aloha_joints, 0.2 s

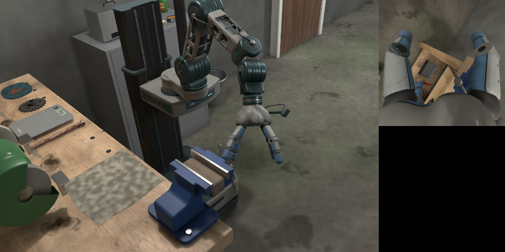R joints 11 -6 18 108 25 24 72, 686 -207 917, 40 -43 -81, -15 -90 40, 160, tips 0 -93 158, 93 0 158, 0 118 142, -93 0 158. Torso joints 511. Camera 1193 -834 1600, -65 50 -57, 66 74 -10
[0.193, -0.102, 0.310, 1.879, 0.437, 0.419, 1.252, 1.00, 0.000, -0.093, 0.158, 0.093, 0.000, 0.158, 0.000, 0.118, 0.142, -0.093, 0.000, 0.158, 0.511]

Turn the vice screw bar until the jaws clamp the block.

[0.200, -0.095, 0.269, 2.063, 0.423, 0.297, 1.327, 1.00, 0.000, -0.093, 0.158, 0.093, 0.000, 0.158, 0.000, 0.126, 0.136, -0.093, 0.000, 0.158, 0.511]
